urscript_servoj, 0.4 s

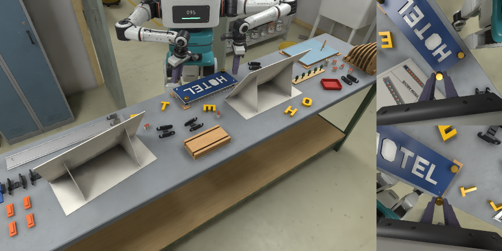R joints 92 21 -90 96 97 -101 -155, 409 -89 110, -14 -16 -98, 77 -64 0, 24. L joints 115 62 -114 131 -82 82 156, 337 243 110, 0 0 -100, -100 0 0, 24. Torso joints 385. Base. Camera 1578 -45 940, -70 1 -71, 2 100 -1
servoj([1.6060, 0.3623, -1.5722, 1.6694, 1.6955, -1.7695, -2.6979]) # right
rq_move(207) # right
servoj([2.0065, 1.0850, -1.9831, 2.2934, -1.4350, 1.4266, 2.7288]) # left
rq_move(207) # left
set_torso([0.385])
set_base([0.000, 0.000, 0.0000])

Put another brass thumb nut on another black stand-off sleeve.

servoj([1.6003, 0.3591, -1.5749, 1.6674, 1.6898, -1.7656, -2.6970]) # right
rq_move(229) # right
servoj([1.9969, 1.0858, -1.9879, 2.2935, -1.4463, 1.4195, 2.7290]) # left
rq_move(229) # left
